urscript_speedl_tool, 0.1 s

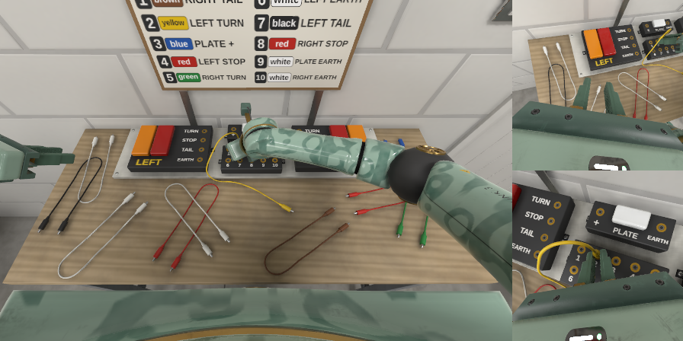R -45 545 434, -28 80 53, 87 -3 50, 11. L -402 382 283, 25 79 56, 91 1 -42, 26. Base. Head 0 57. Camera 604, 0 84 54, 100 0 0

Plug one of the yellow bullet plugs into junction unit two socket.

speedl(in_tool([0.040, 0.003, -0.054, 0.00, 0.00, 0.00]), a=5) # right
rq_move(255) # right
speedl(in_tool([0.000, 0.000, 0.000, 0.00, 0.00, 0.00]), a=5) # left
rq_move(195) # left
set_base([0.000, 0.000, 0.00])
set_head([0.00, 0.00])
